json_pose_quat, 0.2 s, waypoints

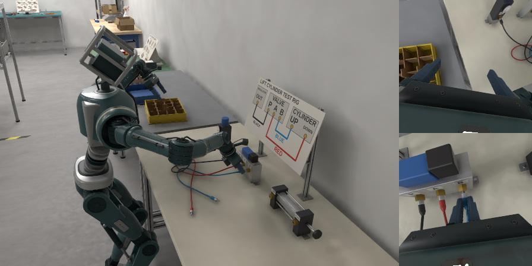R 567 -307 69, 53 0 -85, 0 -100 0, 12. L 369 359 233, 52 -28 -80, -48 -88 -1, 110. Base. Camera -81 -1496 907, 31 84 -44, 94 -34 1
{"right": {"position": [0.567, -0.307, 0.069], "rotation": [0.000, -0.962, 0.002, -0.273], "gripper": 0.012}, "left": {"position": [0.369, 0.359, 0.233], "rotation": [0.075, 0.920, -0.238, 0.304], "gripper": 0.110}, "base": [0.000, 0.000, 0.000]}

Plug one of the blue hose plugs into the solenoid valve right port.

{"right": {"position": [0.579, -0.308, 0.073], "rotation": [0.000, -0.957, 0.002, -0.291], "gripper": 0.000}, "left": {"position": [0.370, 0.359, 0.233]}}
